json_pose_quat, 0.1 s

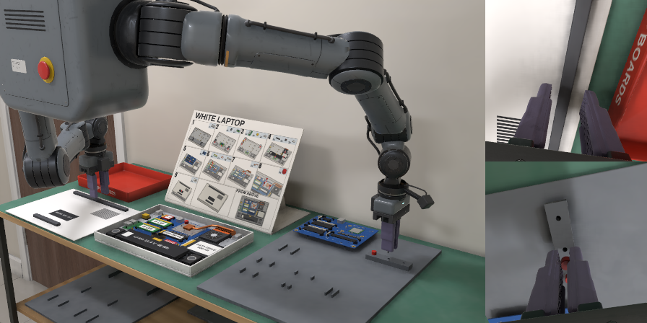R 509 -459 60, 0 0 -100, -100 -3 0, 10. L 345 433 42, 0 0 -100, 100 1 0, 31. Base. Camera -691 -1025 671, 73 62 -30, 64 -77 -2
{"right": {"position": [0.509, -0.459, 0.060], "rotation": [0.001, 0.717, -0.697, 0.000], "gripper": 0.010}, "left": {"position": [0.345, 0.433, 0.042], "rotation": [0.000, -0.705, -0.709, 0.000], "gripper": 0.031}, "base": [0.000, 0.000, 0.000]}

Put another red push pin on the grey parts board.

{"right": {"position": [0.511, -0.461, 0.058], "rotation": [0.001, 0.717, -0.697, 0.001], "gripper": 0.000}}
